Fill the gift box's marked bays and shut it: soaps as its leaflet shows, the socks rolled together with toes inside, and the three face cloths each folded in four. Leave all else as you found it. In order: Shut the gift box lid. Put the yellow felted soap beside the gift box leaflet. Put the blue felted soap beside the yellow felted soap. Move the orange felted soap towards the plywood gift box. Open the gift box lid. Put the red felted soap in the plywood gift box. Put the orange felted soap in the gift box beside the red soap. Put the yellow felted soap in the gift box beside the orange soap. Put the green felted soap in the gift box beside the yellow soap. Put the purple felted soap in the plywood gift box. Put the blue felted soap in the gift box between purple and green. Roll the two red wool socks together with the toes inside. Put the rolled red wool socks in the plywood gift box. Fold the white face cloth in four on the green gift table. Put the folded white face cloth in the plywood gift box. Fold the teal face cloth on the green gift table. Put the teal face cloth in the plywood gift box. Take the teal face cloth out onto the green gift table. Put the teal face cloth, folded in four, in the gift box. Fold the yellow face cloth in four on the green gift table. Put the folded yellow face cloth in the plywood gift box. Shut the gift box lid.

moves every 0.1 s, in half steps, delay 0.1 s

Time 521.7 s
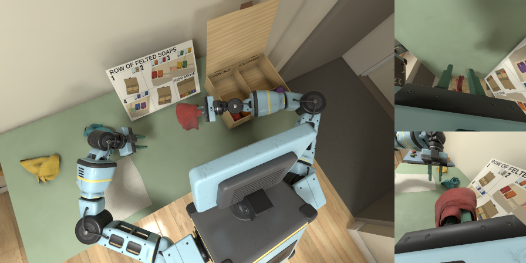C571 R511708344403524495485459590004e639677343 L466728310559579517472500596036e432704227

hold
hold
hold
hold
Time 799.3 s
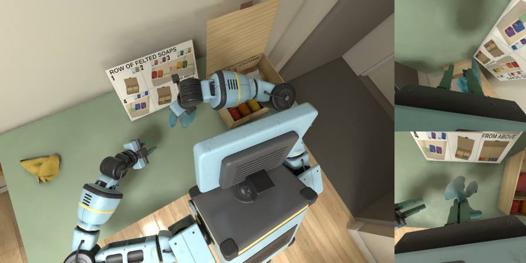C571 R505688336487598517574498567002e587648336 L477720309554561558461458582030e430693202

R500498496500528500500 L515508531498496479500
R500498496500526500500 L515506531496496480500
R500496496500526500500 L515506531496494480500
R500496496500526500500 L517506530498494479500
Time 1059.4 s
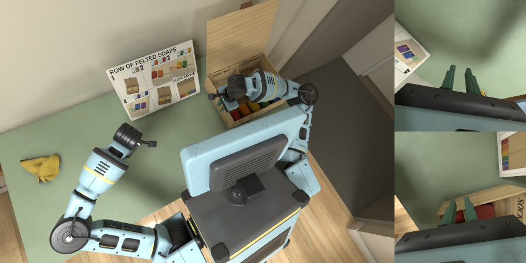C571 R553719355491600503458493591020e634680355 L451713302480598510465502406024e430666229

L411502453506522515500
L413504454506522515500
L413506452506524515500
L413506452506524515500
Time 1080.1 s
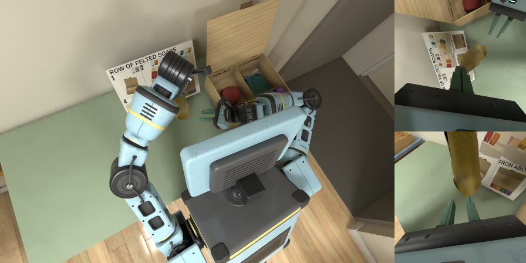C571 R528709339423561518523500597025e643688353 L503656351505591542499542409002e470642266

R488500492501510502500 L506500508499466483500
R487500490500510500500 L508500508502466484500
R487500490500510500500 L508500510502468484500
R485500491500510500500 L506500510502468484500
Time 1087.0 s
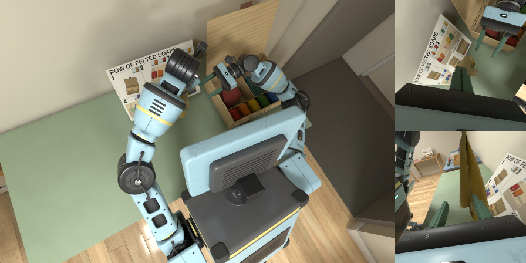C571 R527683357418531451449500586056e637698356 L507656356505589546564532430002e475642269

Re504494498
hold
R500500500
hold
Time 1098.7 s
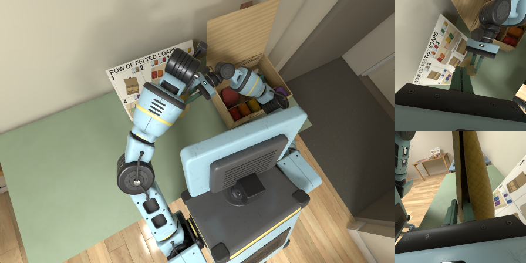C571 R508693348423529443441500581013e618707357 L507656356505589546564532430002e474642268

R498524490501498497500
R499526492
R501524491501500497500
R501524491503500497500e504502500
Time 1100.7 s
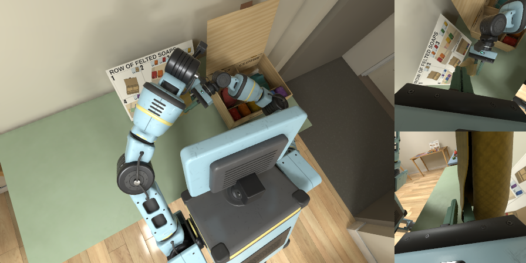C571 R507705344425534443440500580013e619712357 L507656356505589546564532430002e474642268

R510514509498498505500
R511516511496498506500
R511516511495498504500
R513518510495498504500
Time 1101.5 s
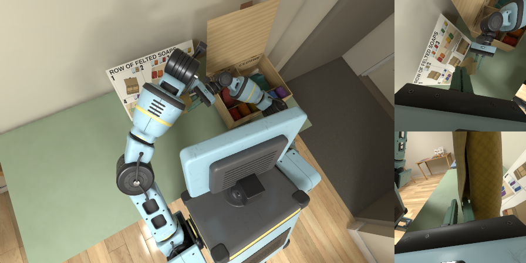C571 R512710348424526440438499578013e623719355 L507656355505589546564532430002e474642268

R501502508500500500500
R501502508
hold
hold
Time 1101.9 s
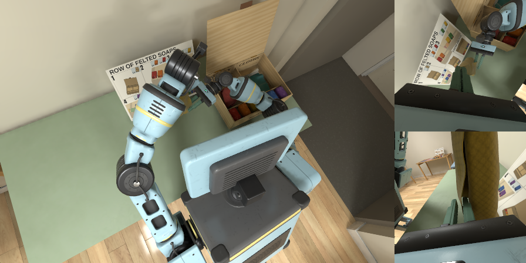C571 R512711349424526440437499578013e623719354 L507656355505589546564532430002e474642268

hold
hold
Re503488503
Re509478505
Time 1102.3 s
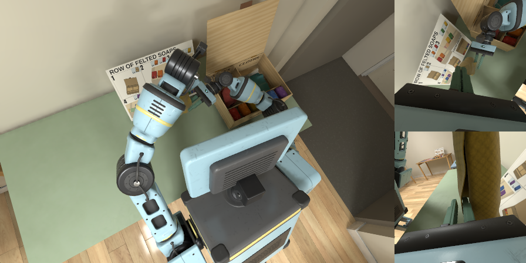C571 R512711349424526440437499578013e623719355 L507656355505589546564532430002e474642268

Re507478506
hold
hold
R501500502
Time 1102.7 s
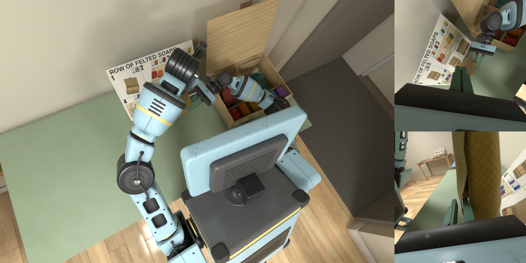C571 R512711349424525440437499578013e624716356 L507656356505589545564532430002e474642269

hold
R500500500
hold
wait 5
Re503488503
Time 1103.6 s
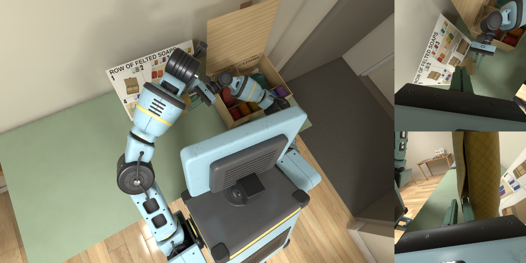C571 R512711349424525440437499578013e624716355 L507656356505589546564532430002e474642268

Re507474506
Re511464506
Re507464506
Re507462506
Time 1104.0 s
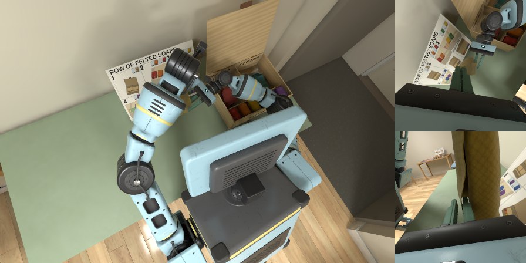C571 R512711349424525440437499578013e625711356 L507656356505589546564532430002e474642268

Re509458505
Re508458503
Re505460502
R501500502
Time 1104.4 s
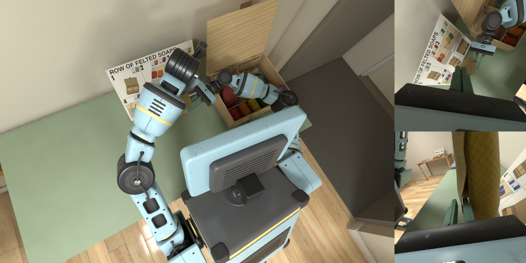C571 R512711349424525440437499578013e627702357 L507656356505589545564532430002e475642269

hold
hold
hold
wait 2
R506502504
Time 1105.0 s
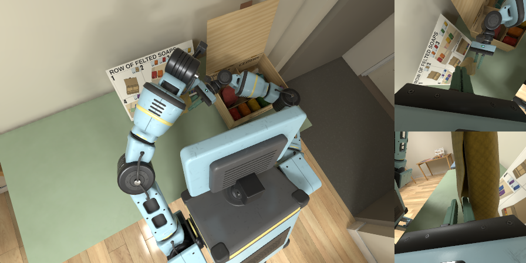C571 R512711349425525440437499578013e627699358 L507656356505589546564532430002e475642269

R510502509
R508502508
hold
hold
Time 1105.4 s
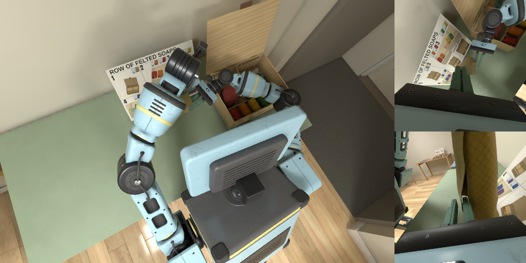C571 R514711350425525440437499578013e628700357 L507656356505589546564532430002e475642269

hold
hold
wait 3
R500500500500500500496
hold
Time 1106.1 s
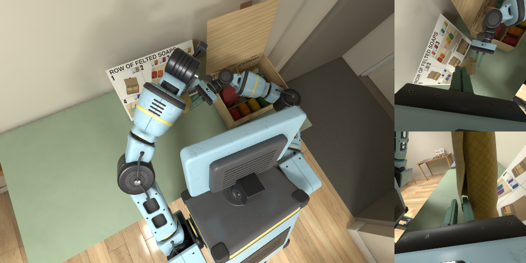C571 R514711350425525440437499578012e628700357 L507656356505589546564532430002e475642269

R500500500500500500497
hold
R500500500500500500497
hold
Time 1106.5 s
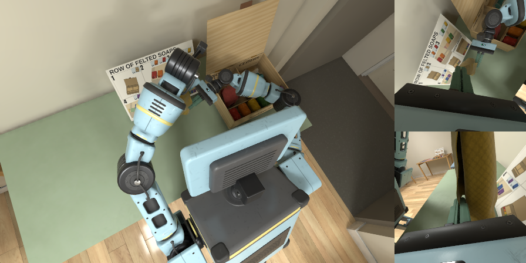C571 R514711350425525440437499578002e628700357 L507656356505589546564532430002e475642269

hold
R500500500500500500505
hold
hold
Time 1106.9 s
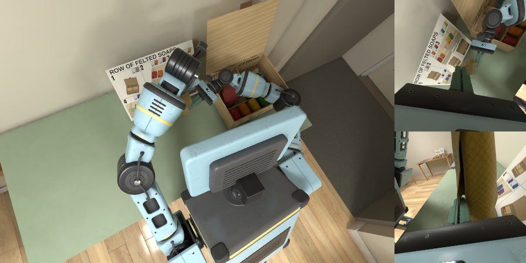C571 R514711350425525440437499578002e628700357 L507656356505589546564532430002e475642269

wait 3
R508492499504502494500 L494500490499502498500
R514484498509502490500e514480498 L489502479498504496500
R520478496512502486500e514478498 L482504468500506494500
R524476494512502482500e516474497 L480506463500506494500
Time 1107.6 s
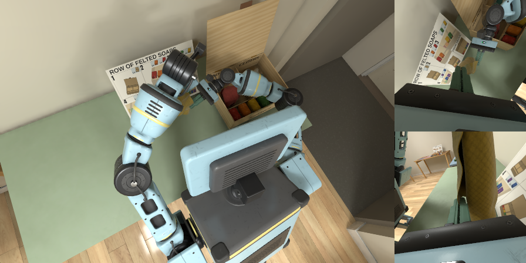C571 R515710350425530441438499578002e629697357 L506656354507589545563531429002e472642267

R524476494516502480500e510468498 L480506463497508493500
R521476493516502480500e506464498 L482506462497508493500
R520478490513502479500 L483510459497508493500
R516480487513502479500 L483512459497506493500
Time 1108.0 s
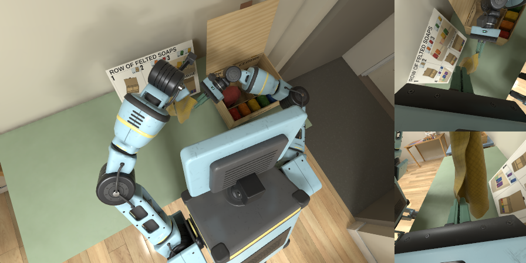C571 R520704349429547447439499580002e632691357 L501658346514589544561527425002e461644261

R513482486516502480500 L484510461497506493500
R513482486516502480500 L486512461497506493500
R513484484514502481500 L486516461498506494500
R513484484514502481500 L486518461498506494500
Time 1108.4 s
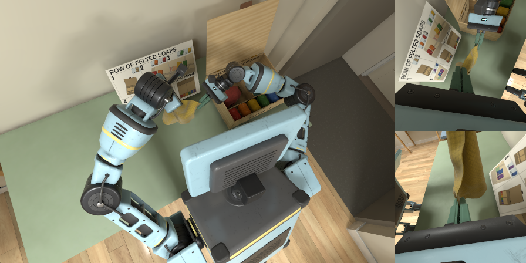C571 R523701346436561453441500581002e632681356 L498660338520589541559523422002e452647255

R515486483513504479500e494452490 L486520462495506493500
R515486483513504479500 L488520462495504493500
R515484483516502480500 L490522461498504494500
R516486482516502480500 L491522463498506494500
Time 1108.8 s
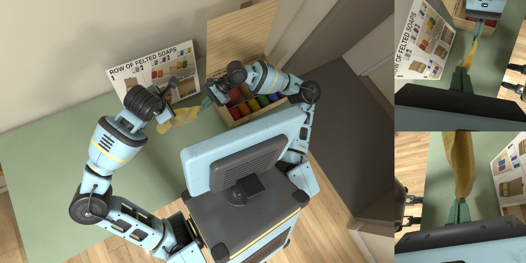C571 R526698342445574462443501582002e631672354 L495664329526589538557518420002e445652249

R515486483514504481500 L491522463495506493500
R515486485513504479500 L493524462495506493500
R515484483513502479500 L493524464495504493500
R514482481513504479500e477476492 L493524464495504493500
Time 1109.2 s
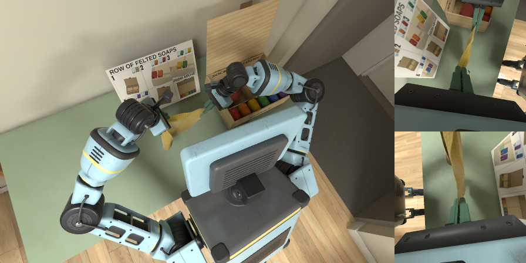C571 R530694338458587473446500584002e628664351 L492670319532588535554514417002e438657242

R512482482513504479500e473478492 L495526463495504493500
R510482483513504479500e471480493 L495526463495504493500
R510482483513504479500e469482493 L496528465495504493500
R511484480513504479500e467486494 L499528466495504493500
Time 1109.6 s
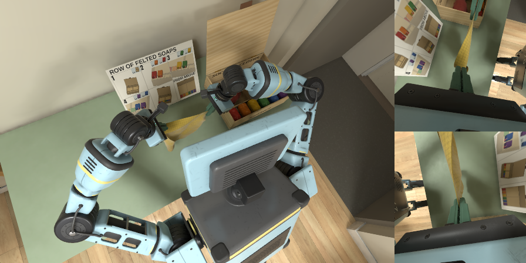C571 R533690334472594483448500586002e622658349 L491675311537588531552508415002e434662236

R511488480511504480500e467488494 L502530464494506492500
R513490479513504479500e468482490 L503530466495504493500
R514494477513502479500e471474484 L507532469496502495500
R515498474511500480500 L507532471497502497500
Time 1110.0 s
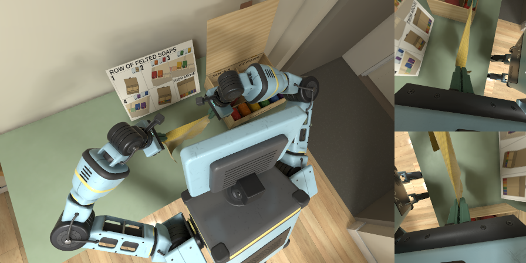C571 R535687329487599493451500587002e615655348 L491682304543586527550502413002e430667230

R512500477508500484500 L506524478
R509502485506500489500 L505516487498500501500
R506502493 L503510492
hold
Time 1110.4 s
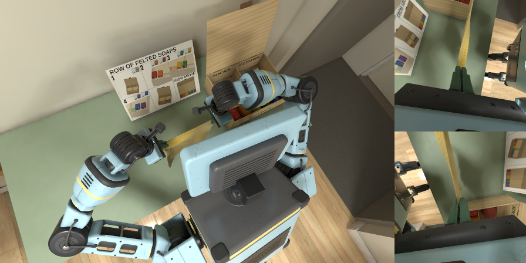C571 R538687325499600500451500587002e611650345 L492687298544586525549500413002e428670227

hold
hold
hold
hold
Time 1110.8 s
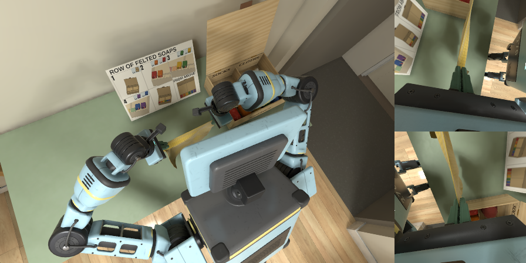C571 R538687324500600500451500587002e611650345 L493688298544586525549500413002e428670226

hold
hold
hold
hold
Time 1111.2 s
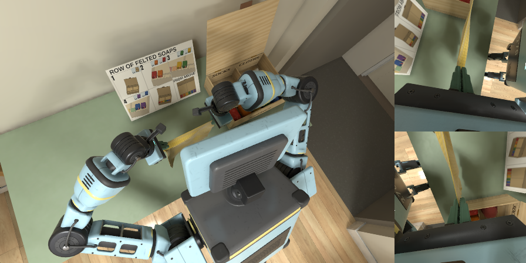C571 R538687324500600500451500587002e611650345 L493688298544586525549500413002e428670226

hold
hold
hold
hold
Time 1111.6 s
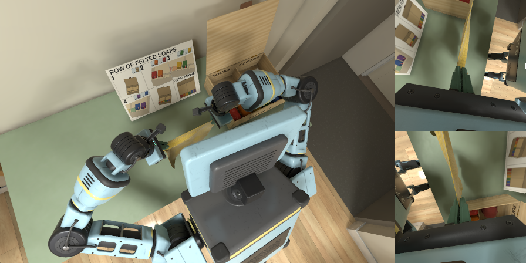C571 R538687324500600500451500587002e611650345 L493688298544586525549500413002e428670226

hold
hold
hold
hold
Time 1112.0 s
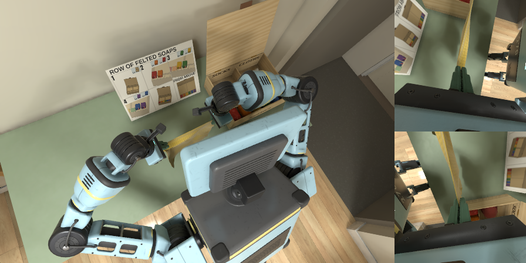C571 R538687324500600500451500587002e611650345 L493688298544586525549500413002e428670226

hold
hold
hold
hold
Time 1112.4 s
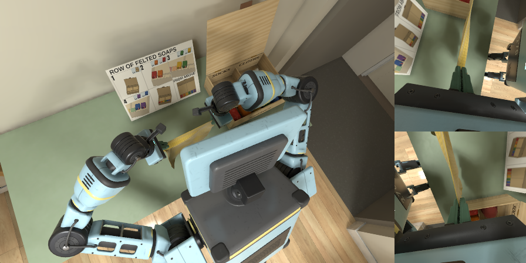C571 R538687324500600500451500587002e611650345 L493688298544586525549500413002e428670226

hold
hold
hold
hold
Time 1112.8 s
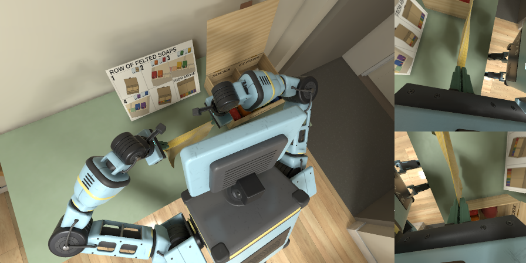C571 R538687324500600500451500587002e611650345 L493688298544586525549500413002e428670226

hold
R501502497499502498500 L501502497500500496500
R502504495497502497500 L502504495501500491500
R503504492494500496500 L501508493501500487500
R505506491494500496500 L502508490500498485500
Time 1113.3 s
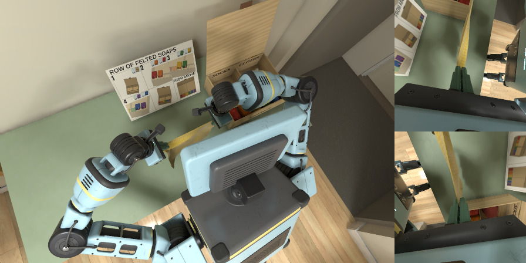C571 R538688324500600499452501588002e610650345 L493688298546585525549499413002e427671225

R507508491494500496500 L504508490501498482500
R507506491494500496500 L504508490501498482500
R505506491494500496500 L504508490501500482500
R505506491492500497500 L502510490501500482500
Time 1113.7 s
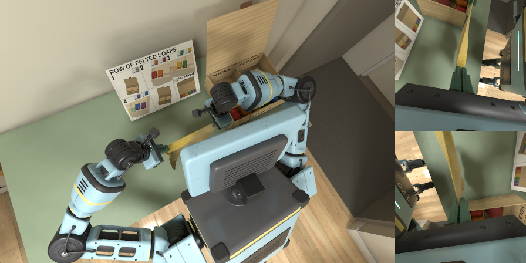C571 R539689322503600494452506587002e610652346 L494690296555579526550494413002e425676220

R505506491492500497500 L502510490499498483500
R505506491493500494500 L502508490500498485500
R507508491493500494500 L504508490502498484500
R504508490494500496500 L504508490501498482500
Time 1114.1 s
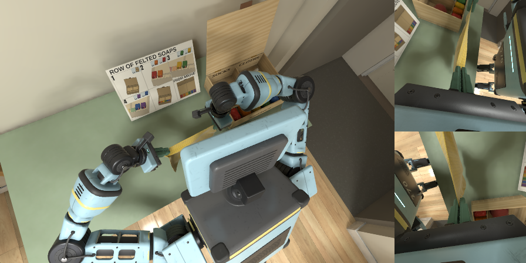C571 R541690320507599489452513587002e609653346 L494692293566570527549487414002e424681215

R504506490492500497500 L504508490501500482500
R505506491492500497500 L502508490502500484500
R504504494495500498500 L501506493501500487500
R503504497497500497500 L502504495501500491500
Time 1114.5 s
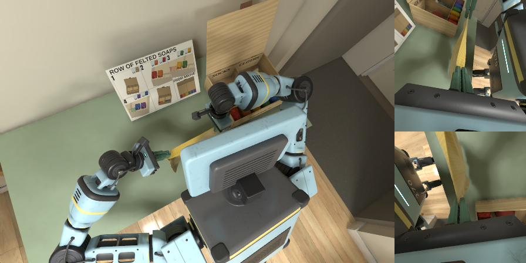C571 R542692318509598483452519586002e609655347 L495694291574561529548482414002e423686209

R502502499
R502500499 L500500500499500498500
L500500500
hold
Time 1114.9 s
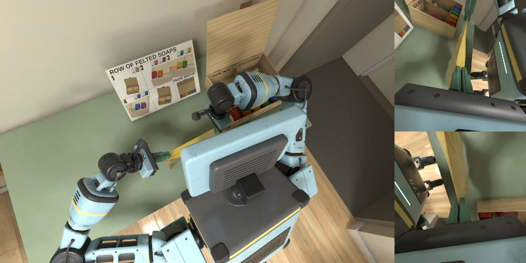C571 R542693317511598482453521585002e609655348 L495694290577557529548480414002e423687208

hold
hold
hold
hold
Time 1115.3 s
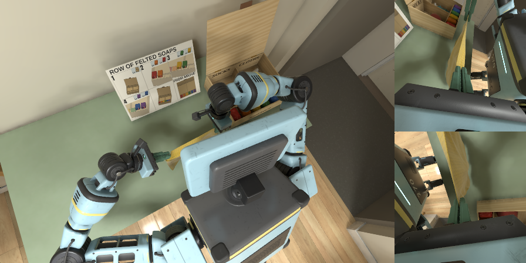C571 R542693317510598482452521585002e609655348 L495694290577557529547479414002e423687208

hold
hold
hold
hold
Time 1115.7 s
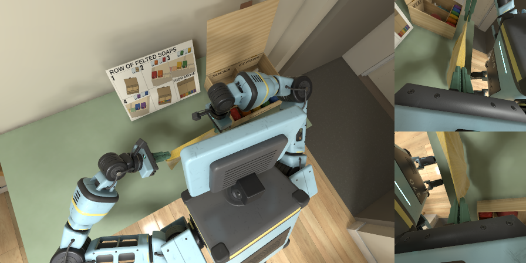C571 R542693317510598482452521585002e609655348 L495694290577557529547479414002e423687208

hold
hold
hold
hold
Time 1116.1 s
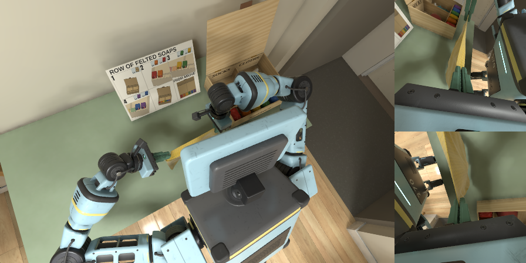C571 R542693317510598482453521585002e609655348 L495694290577557529547479414002e423687208

hold
hold
hold
hold
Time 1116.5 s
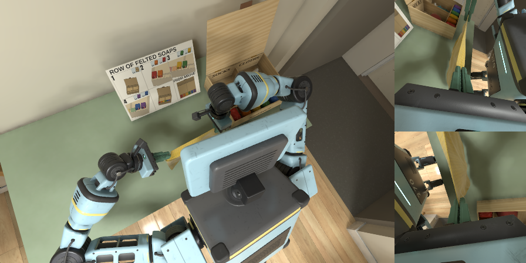C571 R542693317510598482452521585002e609655348 L495694290577557529547479414002e423687208

hold
hold
hold
hold
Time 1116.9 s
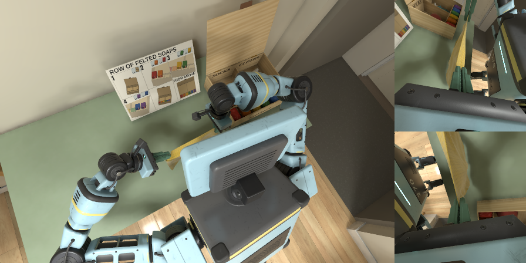C571 R542693317510598482452521585002e609655348 L495694290577557529547479414002e423687208

hold
R498512501e503500501 L498512501498500501500
R497522503e503504503 L496524502
R495530509497500499500e499512507 L493530509496500502500
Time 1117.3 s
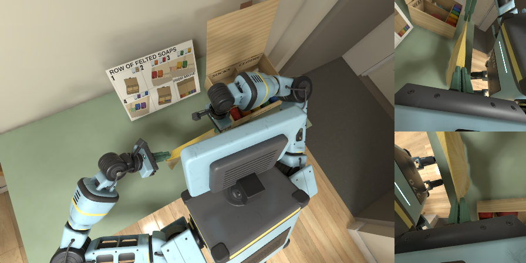C571 R542694317510598482452521585002e609655348 L495695290577557529547479415002e423688208

R491532515 L490532517494500502500
R488530523495500498500 L486530523492502501500
R486526528494500496500 L483526527492502501500
R483522531 L483522531494500502500
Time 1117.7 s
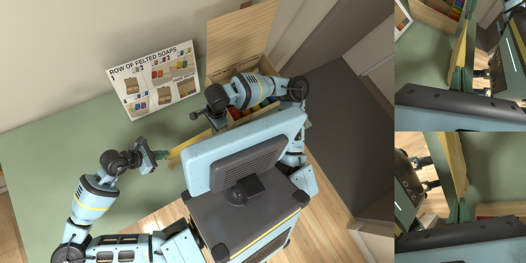C571 R540700320511597479453524585002e608659349 L493702294576559526547476415002e423689211

R483520531497500499500 L481520532494500502500
R483520531497500499500 L481518532494500502500
R481520532497500499500 L481518532496500502500e501498528
R481520532497500499500 L480520530496500502500e502496525
